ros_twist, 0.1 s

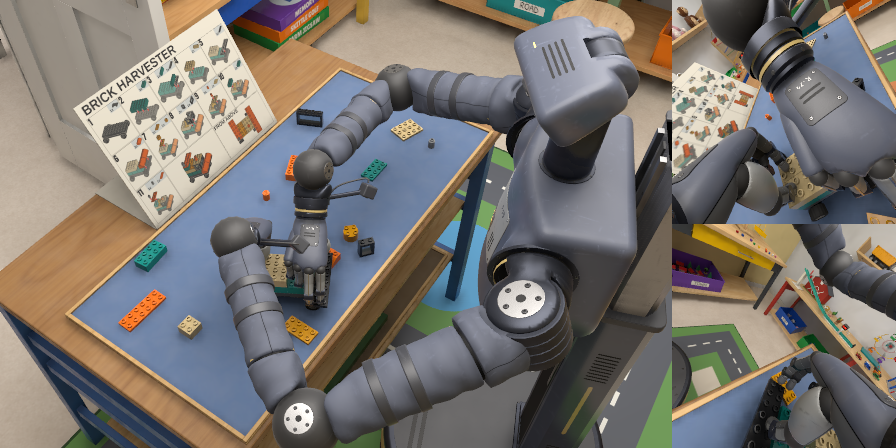R 416 63 811, -2 10 -99, -17 98 10, 45, tips 16 17 124, 24 77 125, 6 77 126, -10 40 66, -21 39 60. L 525 51 834, 0 0 -100, -18 98 0, 7, tips 14 -31 124, 15 -63 125, 7 -44 74, -10 -41 66, -21 -39 59. Base. Camera 191 772 1859, 17 -63 -76, -97 -25 0

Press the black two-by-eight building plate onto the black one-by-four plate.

right_twist: {linear: {x: 0.002, y: 0.001, z: 0.037}, angular: {x: 0.00, y: 0.00, z: 0.00}}
right_gripper: {position: 0.047}
right_thumb: {thumb_x: 0.000, thumb_y: 0.000, thumb_z: 0.000}
right_index: {index_x: 0.000, index_y: 0.000, index_z: 0.000}
right_middle: {middle_x: 0.000, middle_y: 0.000, middle_z: 0.000}
right_ring: {ring_x: 0.000, ring_y: 0.000, ring_z: 0.000}
right_little: {little_x: 0.000, little_y: 0.000, little_z: 0.000}
left_twist: {linear: {x: -0.002, y: 0.000, z: 0.004}, angular: {x: 0.00, y: 0.00, z: 0.00}}
left_gripper: {position: 0.013}
left_thumb: {thumb_x: 0.000, thumb_y: 0.000, thumb_z: 0.000}
left_index: {index_x: 0.000, index_y: 0.000, index_z: 0.000}
left_middle: {middle_x: 0.000, middle_y: 0.000, middle_z: 0.000}
left_ring: {ring_x: 0.000, ring_y: 0.000, ring_z: 0.000}
left_little: {little_x: 0.000, little_y: 0.000, little_z: 0.000}
cmd_vel: {linear: {x: 0.000, y: 0.000}, angular: {z: 0.00}}
